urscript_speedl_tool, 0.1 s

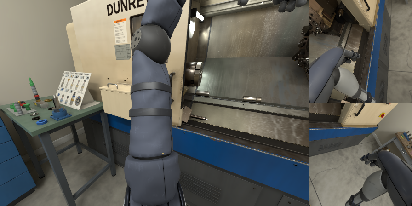R 321 -80 -59, 0 100 0, 100 0 9, 96, tips 15 -12 123, 21 106 124, 4 106 125, -13 107 122, -28 104 102. L 233 -117 279, 0 100 0, -100 0 -9, 96, tips 15 12 123, 21 -106 124, 4 -106 125, -13 -107 122, -28 -104 102. Base. Head 85 20. Camera 345, 0 34 94, 100 0 0

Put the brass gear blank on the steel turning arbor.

speedl(in_tool([0.000, 0.000, 0.000, 0.00, 0.00, 0.00]), a=5) # right
rq_move(0) # right
set_thumb([0.000, 0.000, 0.000]) # right
set_index([0.000, 0.000, 0.000]) # right
set_middle([0.000, 0.000, 0.000]) # right
set_ring([0.000, 0.000, 0.000]) # right
set_little([0.000, 0.000, 0.000]) # right
speedl(in_tool([0.000, 0.000, 0.000, 0.00, 0.00, 0.00]), a=5) # left
rq_move(0) # left
set_thumb([0.000, 0.000, 0.000]) # left
set_index([0.000, 0.000, 0.000]) # left
set_middle([0.000, 0.000, 0.000]) # left
set_ring([0.000, 0.000, 0.000]) # left
set_little([0.000, 0.000, 0.000]) # left
set_base([-0.309, 0.008, -0.61])
set_head([0.00, 0.00])
